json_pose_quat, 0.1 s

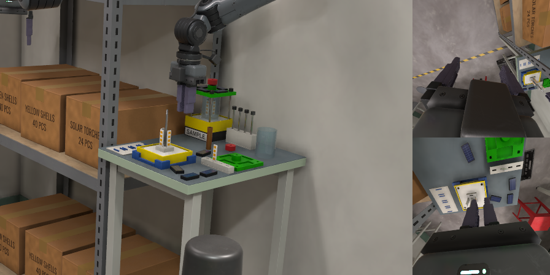R 180 -190 936, 0 0 -100, -85 -53 0, 16. L 392 279 1072, 0 0 -100, 0 -100 0, 94. Base. Camera -1610 219 1339, 94 -25 -25, -24 -97 8
{"right": {"position": [0.180, -0.190, 0.936], "rotation": [0.000, 0.875, -0.485, -0.002], "gripper": 0.016}, "left": {"position": [0.392, 0.279, 1.072], "rotation": [0.000, 1.000, 0.000, 0.000], "gripper": 0.094}, "base": [0.000, 0.000, 0.000]}

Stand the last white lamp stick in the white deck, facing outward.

{"right": {"position": [0.171, -0.202, 0.927], "rotation": [0.000, 0.757, -0.653, -0.002]}}
